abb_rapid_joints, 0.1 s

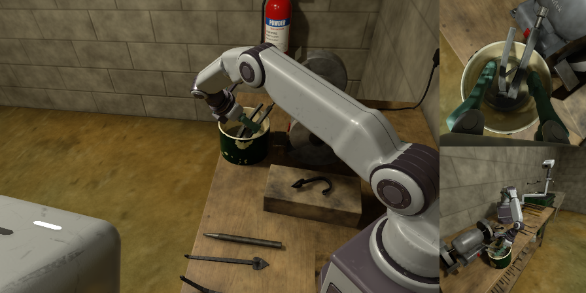R joints -5 74 57 -43 64 -60, 536 -84 104, -3 -62 -79, -100 1 3, 59. Camera -63 363 698, 64 -37 -68, -55 -83 -6
MoveAbsJ [-5.3,73.6,56.5,-43.1,63.9,-60.1], vmax, fine, tool0;
g_MoveTo 59.0;

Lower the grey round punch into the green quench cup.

MoveAbsJ [-5.7,67.4,59.4,-36.6,66.5,-60.1], vmax, fine, tool0;
g_MoveTo 56.0;
